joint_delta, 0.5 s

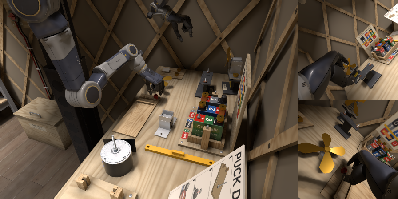R joints -26 14 -60 86 -25 -83 76, 276 135 44, 1 0 -100, 98 18 1, 19, tips 15 23 125, 15 70 126, 6 44 74, -10 40 66, -21 39 59. L joints 20 99 131 116 -59 -115 -164, 364 346 260, 48 -21 -85, -78 35 -52, 31, tips 15 -15 125, 15 -78 125, 6 -43 74, -10 -41 66, -22 -39 59. Torso joints 711. Base. Camera 579 -625 574, -34 75 -57, 92 38 -5

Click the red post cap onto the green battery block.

R500494500477493524512494t500506500i500494500m500500500r500500499l500500500 L500500500500500500500499t500501500i500500500m500499499r500500499l500500499 B500500500
